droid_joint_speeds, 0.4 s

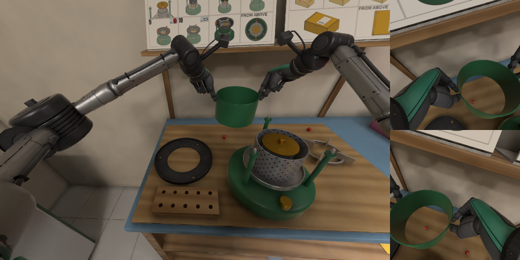R joints 86 15 -40 57 59 -76 24, 702 -58 240, -8 39 -92, 98 20 0, 0, tips 15 37 124, 16 57 126, 6 44 74, -10 40 66, -20 35 60. L joints 96 39 -70 87 62 -73 73, 659 115 240, 12 -39 -91, -96 -29 0, 0, tips 15 -37 125, 16 -56 126, 6 -43 74, -10 -40 66, -19 -34 61. Torso joints 220. Base. Head 17 29. Camera 156 28 464, 75 26 -60, 29 -96 -4

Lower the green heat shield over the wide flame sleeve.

[-0.14, 0.26, 0.11, 0.92, 0.03, -0.42, 0.52, 1.00, 0.000, 0.000, 0.000, 0.000, 0.000, 0.000, 0.000, 0.000, 0.000, 0.000, 0.000, 0.000, 0.000, 0.000, 0.000, 0.09, 0.32, 0.20, 0.66, 0.16, -0.38, 0.25, 1.00, 0.000, 0.000, 0.000, 0.000, 0.000, 0.000, 0.000, 0.000, 0.000, 0.000, 0.000, 0.000, 0.000, 0.000, 0.000, 0.000, 0.000, 0.000, 0.000, 0.00, 0.00]
